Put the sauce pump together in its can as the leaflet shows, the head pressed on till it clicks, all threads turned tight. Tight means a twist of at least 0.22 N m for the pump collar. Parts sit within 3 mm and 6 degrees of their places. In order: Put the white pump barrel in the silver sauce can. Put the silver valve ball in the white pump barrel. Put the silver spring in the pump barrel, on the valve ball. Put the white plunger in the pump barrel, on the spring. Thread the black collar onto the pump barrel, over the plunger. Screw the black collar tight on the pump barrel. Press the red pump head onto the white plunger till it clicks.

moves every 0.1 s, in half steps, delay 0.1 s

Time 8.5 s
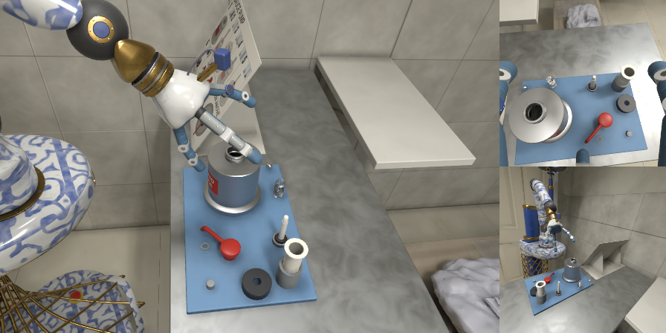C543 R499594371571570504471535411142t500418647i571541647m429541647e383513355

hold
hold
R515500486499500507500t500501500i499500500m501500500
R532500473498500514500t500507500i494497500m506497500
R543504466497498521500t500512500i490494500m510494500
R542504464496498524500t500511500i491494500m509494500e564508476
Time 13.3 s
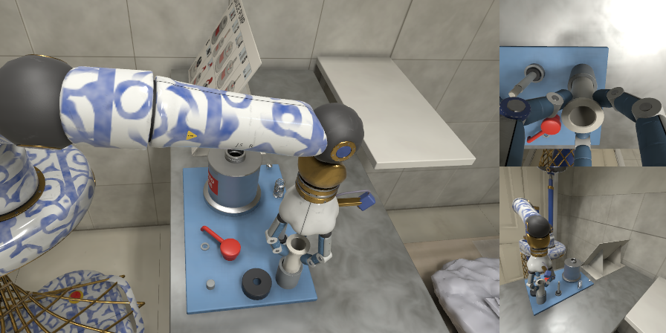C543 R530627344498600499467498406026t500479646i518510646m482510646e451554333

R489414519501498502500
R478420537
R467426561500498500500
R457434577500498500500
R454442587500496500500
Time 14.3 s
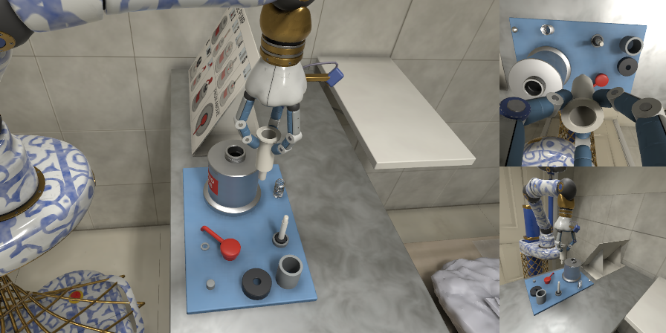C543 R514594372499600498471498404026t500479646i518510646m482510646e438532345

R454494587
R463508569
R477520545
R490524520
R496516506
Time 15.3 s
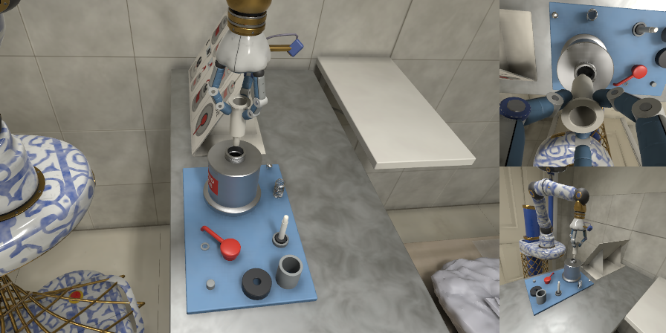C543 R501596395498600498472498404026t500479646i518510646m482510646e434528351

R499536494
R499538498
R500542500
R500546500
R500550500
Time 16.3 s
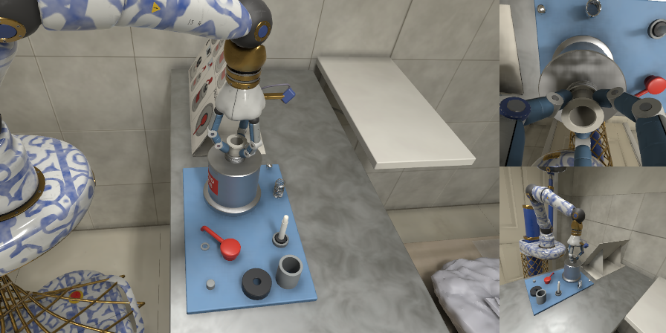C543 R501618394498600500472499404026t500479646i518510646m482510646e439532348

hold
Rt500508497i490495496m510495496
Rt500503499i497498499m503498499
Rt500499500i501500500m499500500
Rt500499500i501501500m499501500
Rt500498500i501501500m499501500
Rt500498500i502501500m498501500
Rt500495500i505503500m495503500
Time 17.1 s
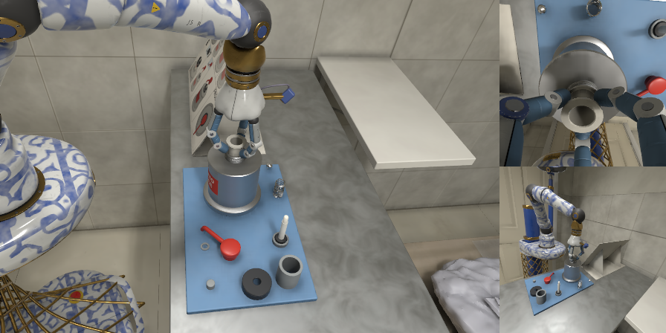C543 R501618394498600500472499404030t500477646i519511646m480511646e439532348

Rt500493500i509505500m493504500
hold
Ri504502500
R501496502i501501501
R504480505i500500501
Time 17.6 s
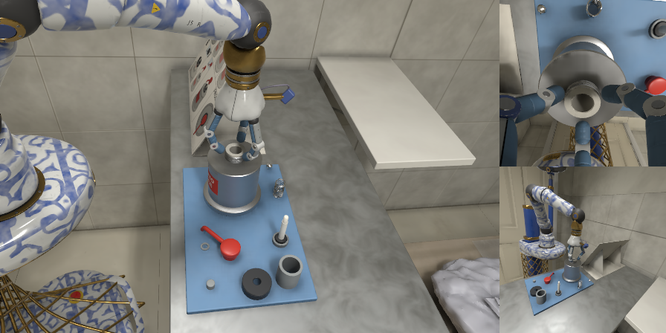C543 R501618394498600500472499404046t500469646i528516646m473515646e439532348

R510466511500498500500
R527472527
R543488546498498501500
R560516564498498501500
R566540572499496498500
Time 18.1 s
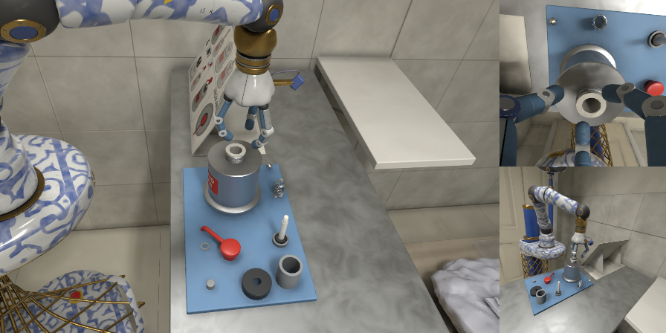C543 R505613398498600499473499404047t500469646i528516647m473516646e444535352

R565566569499496498500
R557582561499496498500
R543592546
R527590529501496497500
R515574513
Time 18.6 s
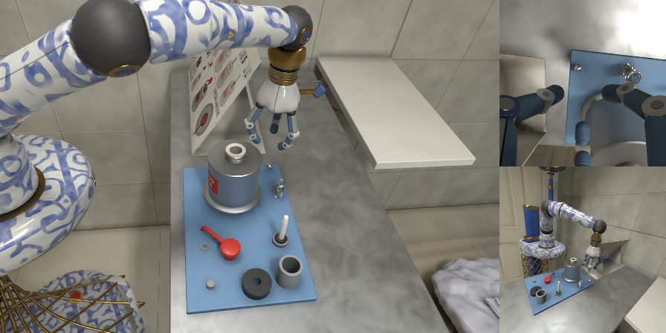C543 R521627415497600498477497403047t500469646i528516647m473516646e461552366

R506550504
R501526502
hold
hold
hold
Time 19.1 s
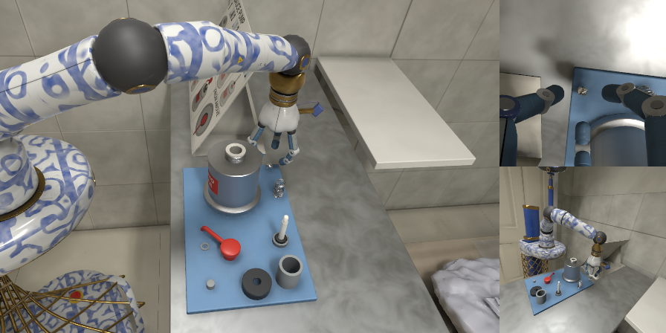C543 R523642418498600498478498402047t500469646i528516647m473516646e465558367

R497512499t500505500i495497500m504498500
R496526500499500498500t500510500i491495500m509495500
R497532499t500503499i495497498m504498499
R500532500t500501500i498499500m501500500
R499530498t500503500i497498500m503498500
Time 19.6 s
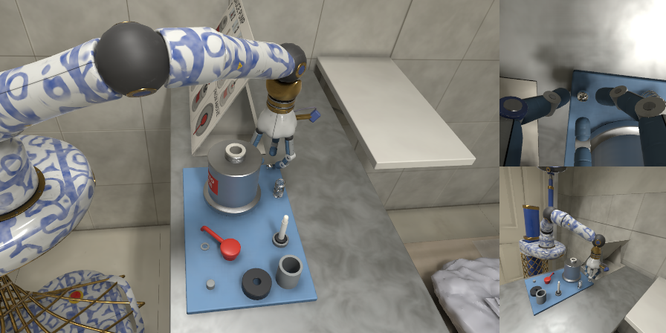C543 R523646418499600498478498402033t500476646i521512646m479512646e465559367

R500526500t500504499i496498499m504498499
R498516501t500501500i499499500m501499500
Rt500500501i499500500m500499500
Rt500504499i495497498m505497498
Rt500509496i489494495m511494495
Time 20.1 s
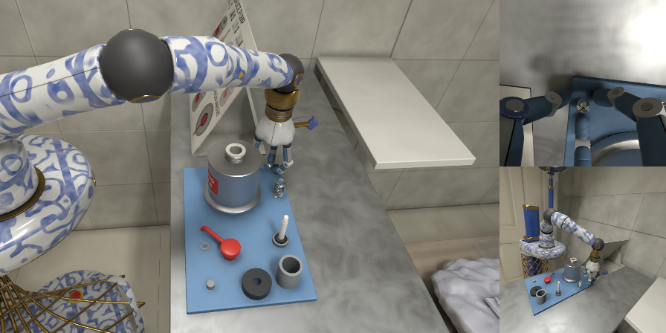C543 R522651418499600498478498402028t500477647i519511646m481511646e466561367

Rt500508497m509495496
R500500500t500501502i501501503m499501503
Rt500495503i506503504m494503504
Rt500498500i501500500m500500501
Rt500506497i492495496m509495496
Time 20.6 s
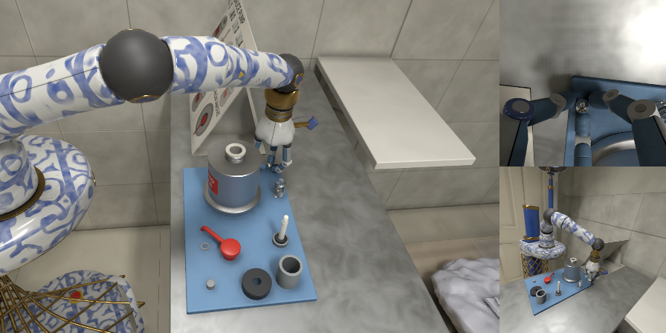C543 R522651418499600498478498402018t500482646i514508646m485509646e466561367

Rt500509497i489494495m511494495
Ri492496497
Rm506496497
R500496500
R500478500i494496497
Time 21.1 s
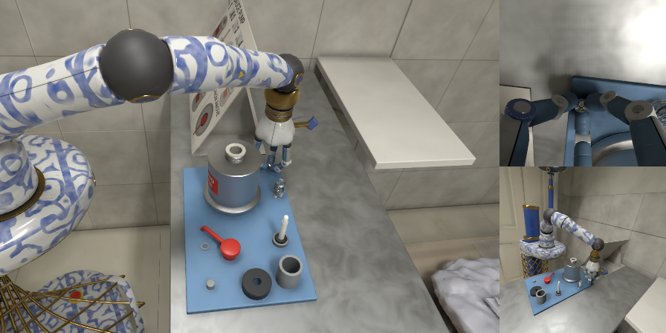C543 R522651418499600498478498402011t500485645i511506644m489507644e466561367

R499456498
R496430495500494500500
R491410491500490500500
R481402478499484503500
R470404466499480503500
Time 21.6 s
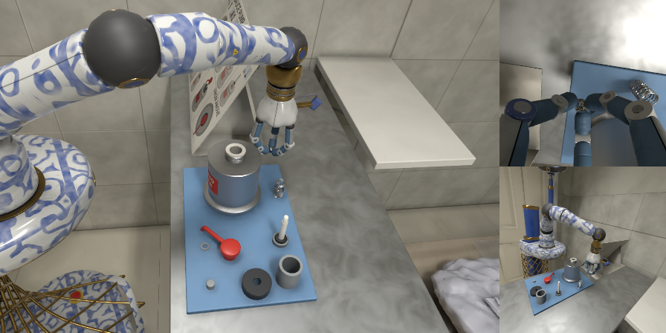C543 R521635417499600498483498401011t500485645i511506644m488506645e463555366

R459412453501478502500
R449420445501476502500
R442434437499478503500
R439452434499480503500
R447478441499484503500
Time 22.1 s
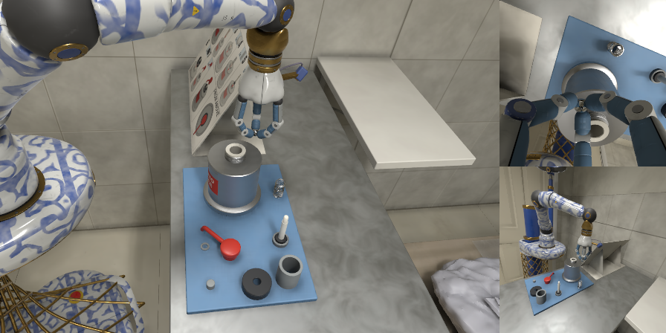C543 R509614403499600498503498400011t500485645i511506644m488506645e450540354

R457502452499488503500
R475520472499492503500
R489526486
R497518495501498502500
hold
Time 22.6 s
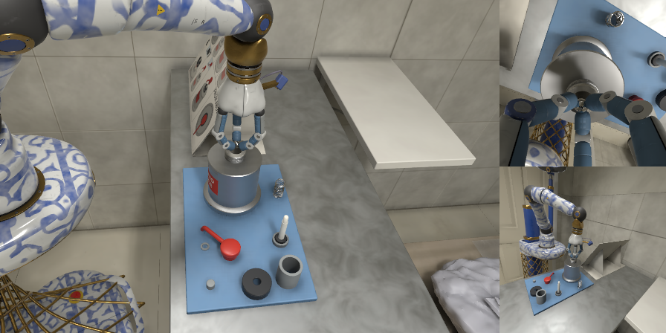C543 R501616394498600498511498401011t500485645i511506644m488506645e441535346

R500500500
hold
Rt500504498i495497497m505498498
Rt500501499i498499499m502499499
Rt500499500i501500500m499500500
Rt500499500i501501500m499500500
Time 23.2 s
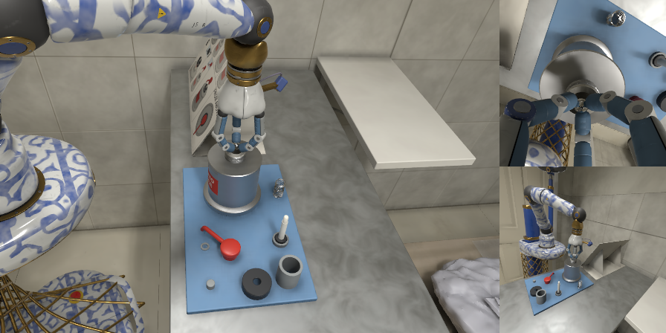C543 R501617394497600498512498401012t500484645i511506644m488507645e441535345

Rt500498500i502501500m498501500
Rt500498500i502501500m498501500
Rt500494501i507504501m494504501
Rt500494501i507504501m493504501
Rt500495501i507504501
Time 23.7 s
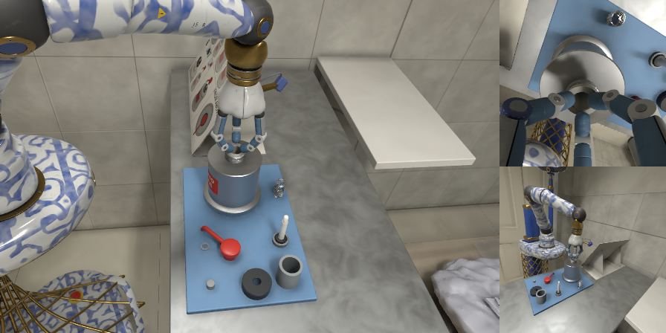C543 R501617394497600498512498401020t500480646i514508645m485508645e441535345

Ri504502501m496502501
R500496500
R503482501500496500500t500499500
R510470502500492500500
R526472503500486500500
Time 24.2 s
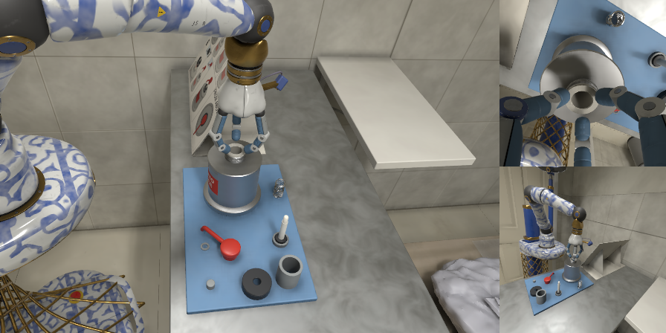C543 R502615394497600498513498401033t500475647i521512646m479512646e441535345

R544484503500478500500
R564508504500468500500
R577530507500460500500
R581554507499454498500
R574568506501452497500
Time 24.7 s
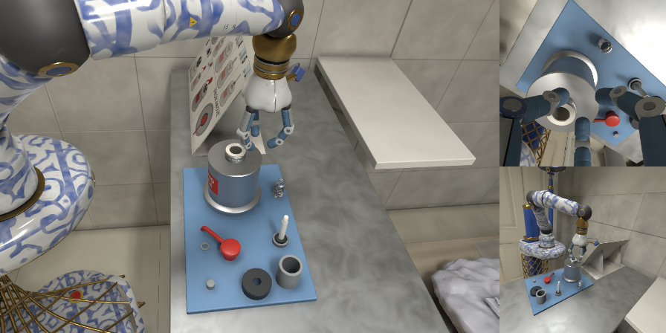C543 R515614396497600498536499407033t500475646i521512646m479512646e451543349

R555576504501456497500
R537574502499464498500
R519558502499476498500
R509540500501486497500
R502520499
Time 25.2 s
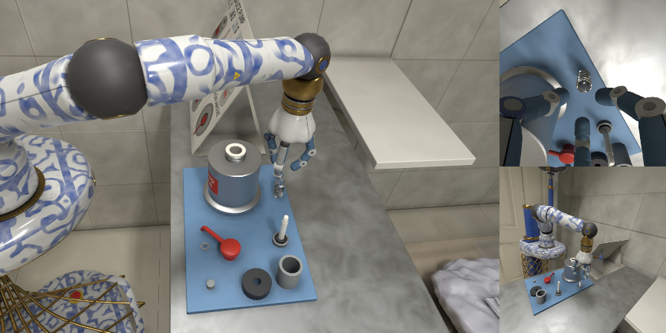C543 R527631397498600498564500424033t500475646i521512646m479512646e462558352

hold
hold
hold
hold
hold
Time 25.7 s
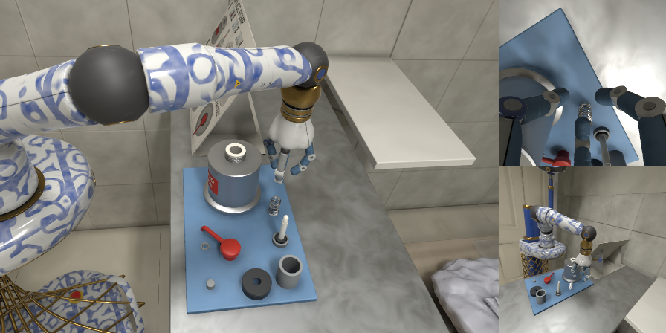C543 R528635397499600498567499426033t500475646i521512646m479512646e463559351

R496496482500512500500
R491494462500524500500
R486500449500534500500
R486510449500540500500
R489528459500540500500
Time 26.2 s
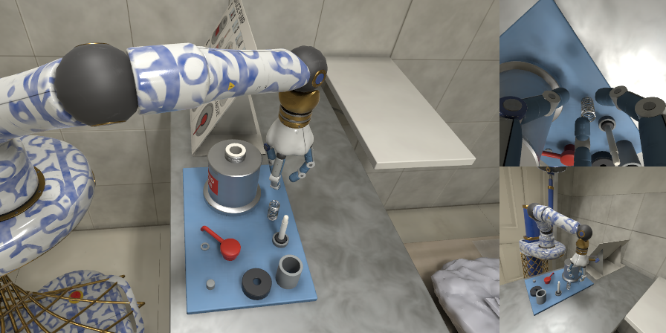C543 R526634390499600498556499417033t500475646i521512646m479512646e460557347

R494540470499536498500
R497542484499524498500
R498538496500512500500
R500528500m498501502
R504524503m495502504
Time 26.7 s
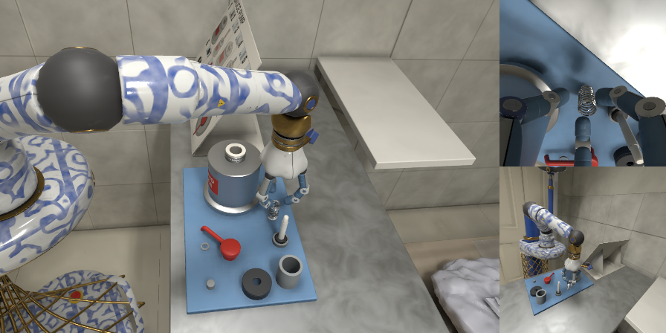C543 R524641383499600498532498405031t500475646i521512646m481511644e458557343

Rm494503506
Rm493503507
R504518505502500499500m492504507
R504504503502502499500m491504508
R502490499504504500500m490504508
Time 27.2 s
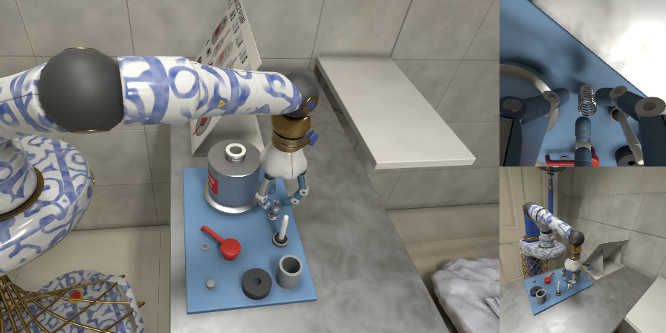C543 R524641383499600497531497405031t500475646i521512646m482511643e459557343

R497492490504506500500m490504507
R496502482504508498500
R498518487502506499500m498501501
R499528494m502500499
R500524500m504498498
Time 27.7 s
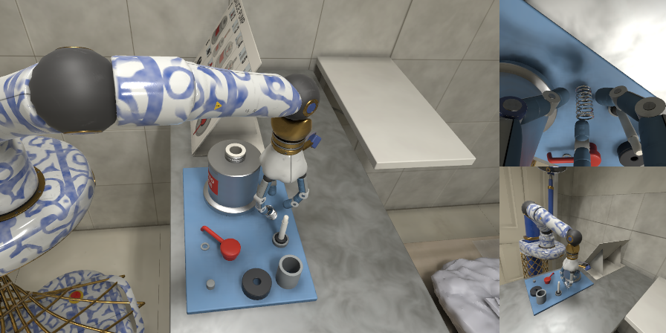C543 R524641381499600498526499403039t500475646i521512646m471516651e457556341

Rm506498497
Rm505497497
Rm504498497
R500500500500502500500
hold
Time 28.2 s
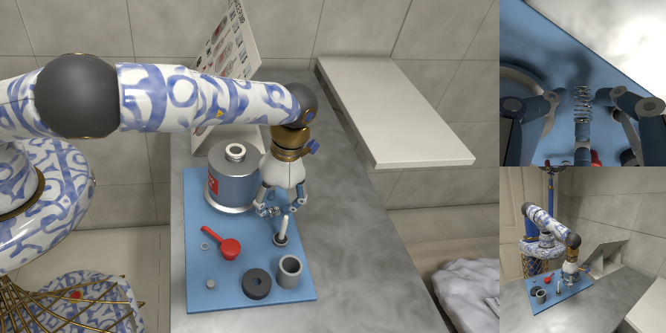C543 R524644381498600499526499403035t500475646i521512646m477513648e458557341

hold
hold
hold
R504496505
R508492507
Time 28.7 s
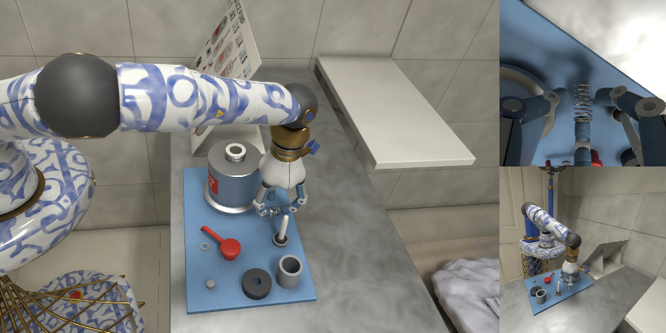C543 R523644381498600499525499403034t500475646i521512646m478512646e458557341

R509492509
R508492507
R509492509
R509492509
R509494509
